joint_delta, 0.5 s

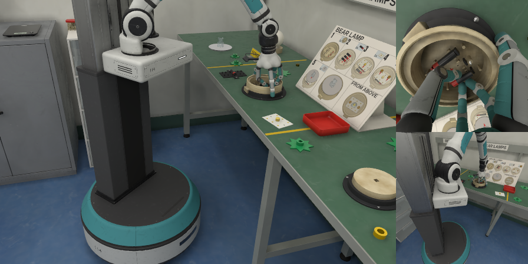R joints -41 33 109 3 29 -12, 464 367 830, 10 13 -99, 63 76 16, 15, tips 0 -14 145, 93 -29 143, 8 13 144, -9 13 145, -93 -30 143. Torso joints 631. Base. Camera 971 -931 1387, -48 71 -51, 82 57 2

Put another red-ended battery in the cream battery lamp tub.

R493529419468641534502t500498501i505498498m501500501r499500500l495498498
